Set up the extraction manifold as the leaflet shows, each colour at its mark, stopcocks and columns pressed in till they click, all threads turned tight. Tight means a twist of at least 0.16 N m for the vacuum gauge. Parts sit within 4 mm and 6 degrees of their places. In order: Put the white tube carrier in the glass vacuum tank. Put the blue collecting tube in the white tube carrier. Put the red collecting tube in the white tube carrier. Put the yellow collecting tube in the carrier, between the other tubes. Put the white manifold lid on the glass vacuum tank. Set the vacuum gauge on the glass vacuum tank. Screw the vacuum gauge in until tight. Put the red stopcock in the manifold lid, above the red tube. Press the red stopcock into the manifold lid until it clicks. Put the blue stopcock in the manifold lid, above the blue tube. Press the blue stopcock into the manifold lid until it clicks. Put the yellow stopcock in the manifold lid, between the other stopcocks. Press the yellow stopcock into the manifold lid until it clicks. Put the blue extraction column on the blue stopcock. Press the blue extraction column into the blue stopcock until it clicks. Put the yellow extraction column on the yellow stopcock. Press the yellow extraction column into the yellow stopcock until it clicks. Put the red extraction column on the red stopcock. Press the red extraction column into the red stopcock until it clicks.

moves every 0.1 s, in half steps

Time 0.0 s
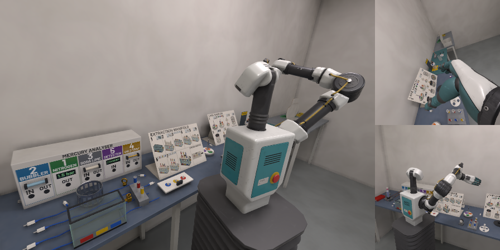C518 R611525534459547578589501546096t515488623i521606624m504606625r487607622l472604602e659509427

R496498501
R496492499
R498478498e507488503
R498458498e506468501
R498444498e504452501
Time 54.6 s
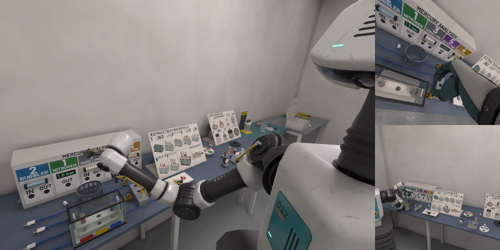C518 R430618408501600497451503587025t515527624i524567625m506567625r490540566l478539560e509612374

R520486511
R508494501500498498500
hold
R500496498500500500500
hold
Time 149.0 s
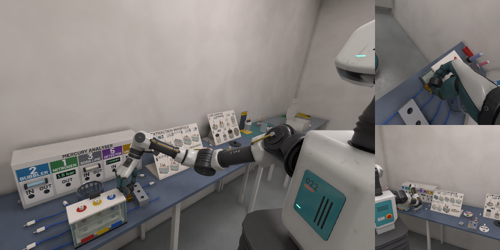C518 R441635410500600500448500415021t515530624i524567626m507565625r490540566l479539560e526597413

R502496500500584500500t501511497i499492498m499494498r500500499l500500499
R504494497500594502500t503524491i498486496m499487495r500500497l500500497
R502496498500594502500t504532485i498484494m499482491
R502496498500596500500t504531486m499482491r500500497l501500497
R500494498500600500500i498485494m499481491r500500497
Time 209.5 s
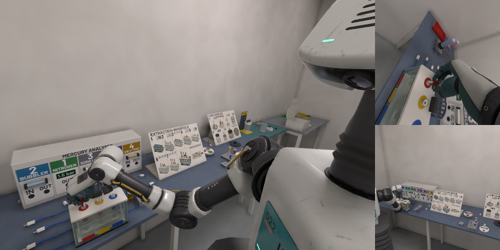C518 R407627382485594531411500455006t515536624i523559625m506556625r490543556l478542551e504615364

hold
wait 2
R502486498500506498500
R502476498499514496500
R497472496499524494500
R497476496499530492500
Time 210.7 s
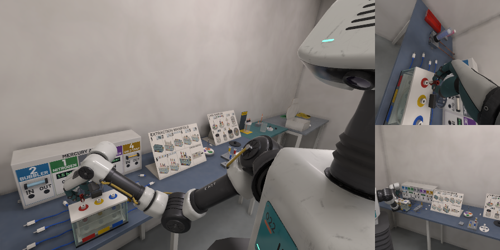C518 R407623381496595532404505473006t515536624i523559625m506556625r490543556l478542551e498613359

hold
hold
R504506499495500505500
R504514501489500510500
R504520501489500510500
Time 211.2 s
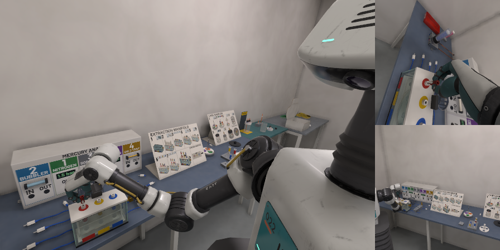C518 R406625382492596527404500473006t515536624i523559625m506556625r490543556l478542551e501614361

R504518499
R504512497
hold
hold
hold
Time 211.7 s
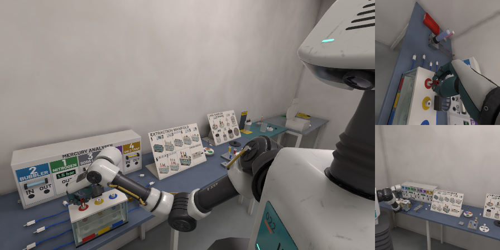C518 R407628382491596526404498473006t515536624i523559625m506556625r490543556l478542551e503615362

hold
hold
hold
R502498498500498500500
R502500498
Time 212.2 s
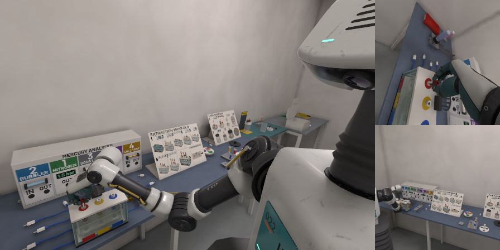C518 R407628382491596526404498472006t515536624i523559625m506556625r490543556l478542551e503615362

R502500498500498500500
Rt499507498i500495499m500497499
R502494498t500502499i500498499m500499499
Rt500499500i500501500m500501500
R502492500t500497500i499504500m500503500
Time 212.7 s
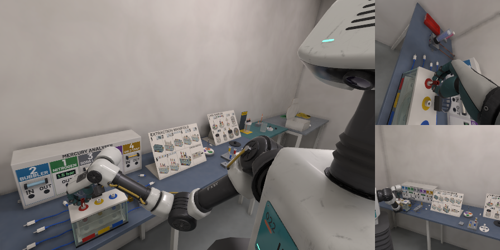C518 R406628382491596525404498471009t515535624i524559625m506557625r490543556l478542551e503615363

R502488498t500496500i500506500m500505500
R499474496t500495500i500506500m500507500r500498504l501498502
R493462495i500502500l501497503
R482468491r500498507l500498505
R474484488r500500504
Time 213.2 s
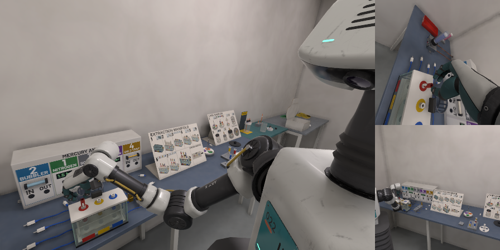C518 R404622381490596525404498471020t515530624i523564625m506564625r490541562l478539555e499613362

R480494491r500500504
R493494497l501500502
Rr500500502
Rr500500502l500500502
Rl500500502
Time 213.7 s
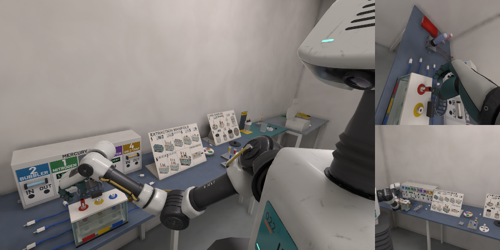C518 R402622380490596525404498472020t515529624i523564625m506564625r490541565l479539558e497612360

Rr500499501
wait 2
R502500498
R502506498
R502508498
R502504498
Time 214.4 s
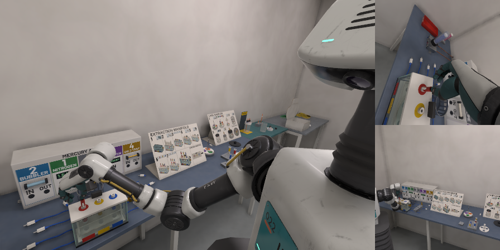C518 R402624380490596525404498472020t515529624i523564625m506564625r490540566l479539560e497612360

R504500497
hold
R504500497500496500500
R501500496500490500500
R504500497500488500500
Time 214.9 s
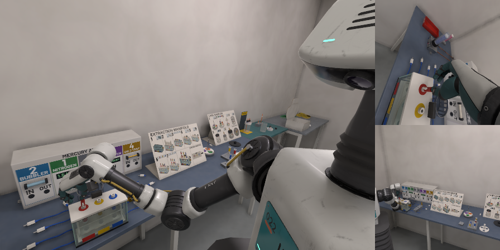C518 R402624380490596525405498469020t514530624i523564625m506564625r490540566l479539560e498612361

R504500497500490500500
Rt502499501
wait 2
R502500498
hold
Rt503498500
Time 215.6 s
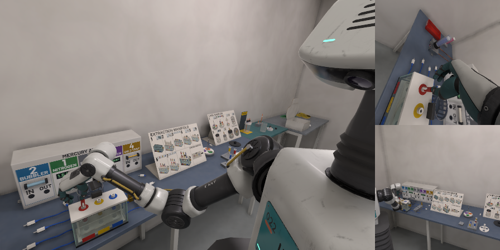C518 R402624380489596525407498464020t514530625i523564625m506564625r490540566l479539560e498612362

hold
hold
hold
R502506498
R502512498
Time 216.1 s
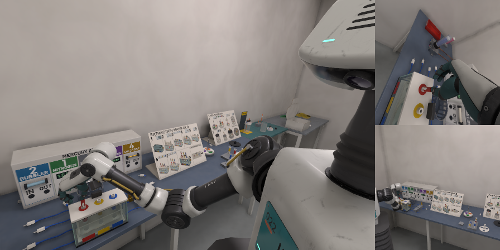C518 R402624380488596525407498464020t515529624i523564625m506564625r490540566l479539560e498612362

R504516497
R504520497498498500500
R502520498t504498501
Rt506498501
hold
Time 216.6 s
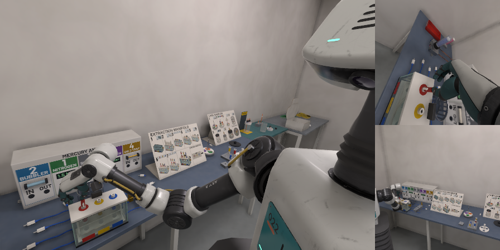C518 R402624380487596525407497464020t512530624i523564625m506564625r490540566l479539560e498612362

Rt507497501
Rt508497502
Rt509497502
hold
R502520498t509497501
Rt510497501
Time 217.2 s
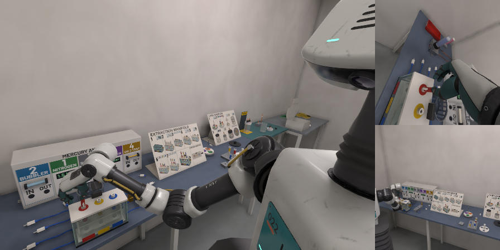C518 R402624380487596525407497464019t513530624i523564625m506564625r490540566l479539560e498612362

hold
Rt510497501
R501520496t511497501
R503520493
R503522493t511496501
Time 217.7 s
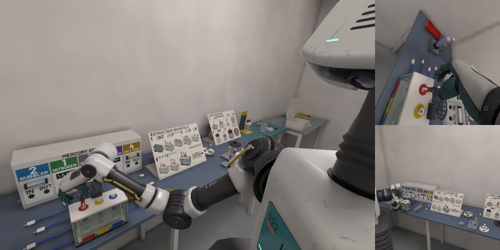C518 R402624380487596526407497464020t513530624i523564625m506564625r490540566l479539560e498612362

R503528493t512496501
R501532494
R501534494
R501536494t513496501
Rt514496501
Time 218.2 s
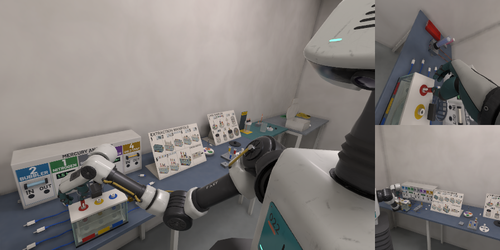C518 R402624379487596526407497464020t512530624i523564625m506564625r490540566l479539560e498612361

hold
Rt516496502
hold
Rt517496502
hold
Rt518496501
hold
Rt519496500
hold
Rt519496500
R501540496t519496501
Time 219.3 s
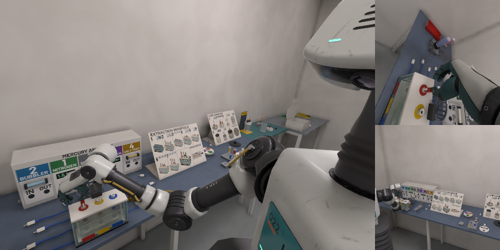C518 R402624379487596526407497464020t513529624i523564625m506564625r490540566l479539560e498612361

R501544494
R503546493
R501548494
R501548496
hold
hold
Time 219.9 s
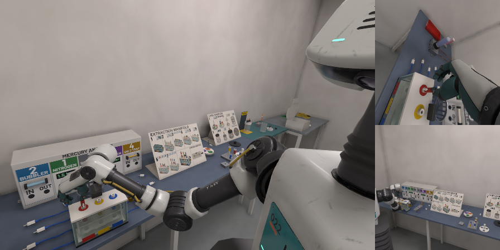C518 R402624379487595527407497464020t513529624i523564625m506564625r490540566l479539560e498612360

hold
hold
Rt519497502
hold
hold
R501550496
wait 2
R502534500t520497500
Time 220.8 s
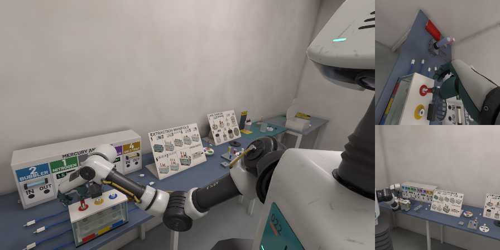C518 R402624379487595527407497464020t512529625i523564625m506564625r490540566l479539560e498612360

R500516502
R498500502t519496500
R502486500496502499500t516494500i500502500m500502500
R512482500496510501500t512495500
R522482500498516502500t508495500
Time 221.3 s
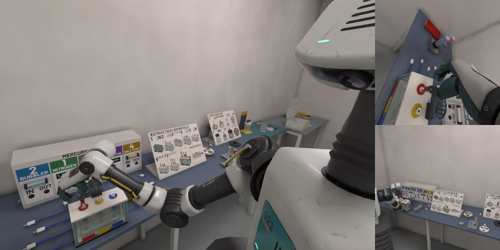C518 R401622381489596525406498466023t525528625i523566625m506566625r490540566l479539560e497611362

R531490501t505495500
R531496503500506500500t496497500
R517498505t488502500
Rt488503500
R500498500t492502500
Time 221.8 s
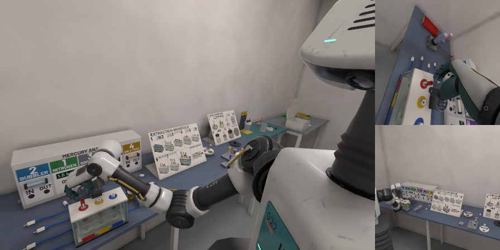C518 R407622382490596525404498471025t518526625i523566625m506566625r490540566l479539560e501613363

hold
hold
hold
hold
hold
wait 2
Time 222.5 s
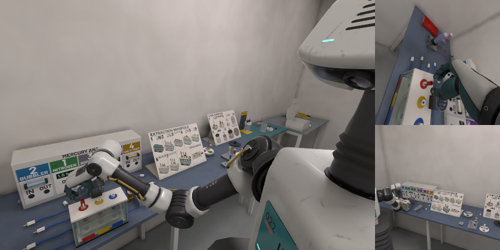C518 R406622382490596525404498471025t515527625i523566625m506566625r490540566l479539560e501613363

hold
R502498500
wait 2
R502496498
hold
R502498498t500503499m500499500
R503508495t500502500i500499500
R503520495t500501500
R503524495
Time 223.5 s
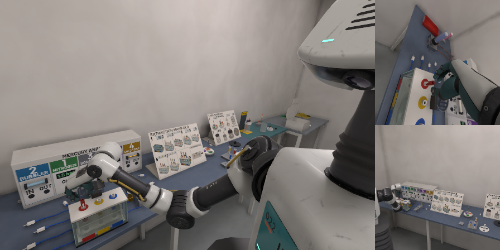C518 R407624382490596525404498471022t515528625i523565625m506566625r490540566l479539560e502614363

R504520497t500505500i500495500m500495500
R502512498500498502500
R502506498t500505500i500495500m500495500
Rt500505500i500495500m500495500
R502498498t500505500i500495500m500495500
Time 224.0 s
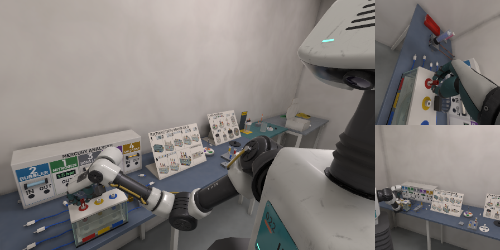C518 R407628382489596525404497471010t515534625i524560626m506559626r490540566l479539560e504616363

Rt500505500i500500499m500495500
Rt500503499i500498499m500499499
Rt500507497i499496499m500498498r500500499l500500499
Rt501509497i499494499m500497498r500500497l501500497
R502494498t501508497m500496498
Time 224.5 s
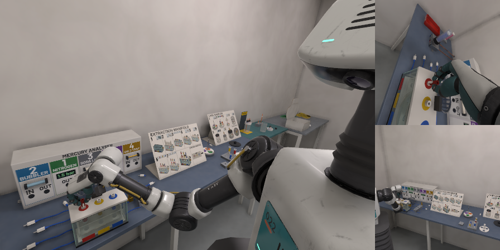C518 R407628382489596525404497471006t515537624i524559626m506558625r490540565l479539558e504616363

R504490497r500500497l501501497
Rr500500497
Rt501509497i499494498m500496498r500500497l500500498
Rr500500497l500500498
Rm500495498r500500497l500500498
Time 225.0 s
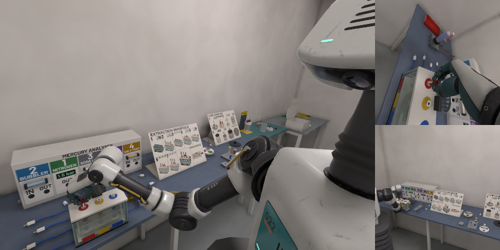C518 R407627382489596525404497471006t515537624i524558626m507557625r491540560l479540554e504615363

Rt501511497i498493498l500501498
Rr500501498l500501498
Rm499495498
Rr499501499l500501499
hold
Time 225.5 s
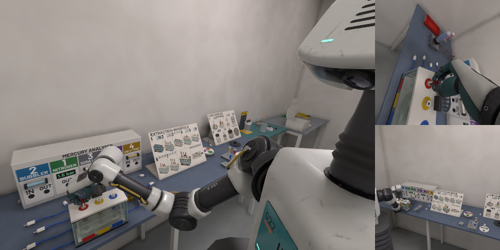C518 R407627382489596525404497471006t515537624i524558626m506557625r490541557l478541551e504615363

Ri499493497r499501499l500501499
hold
R502496498
R502498498r500502499
R502498498t501506498i499497499m500498499r500501500
Rt500501500i500500501m500501500r500499500
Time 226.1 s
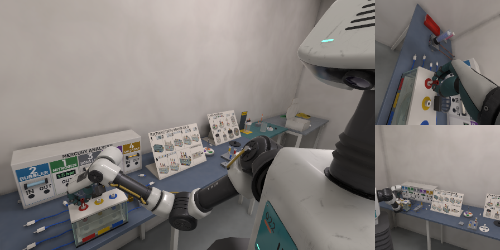C518 R407628382489596525404497471006t515537624i524559626m506557625r490542556l478542551e504615363

Rt500498500i500502500m500502500
Rt500496500i500504500m500504500
R502496498t500493500i500506499m500506500r500499502l500499501
Rt500494500m500506500r500499504l501497503
Ri500502500m500503500l500499504
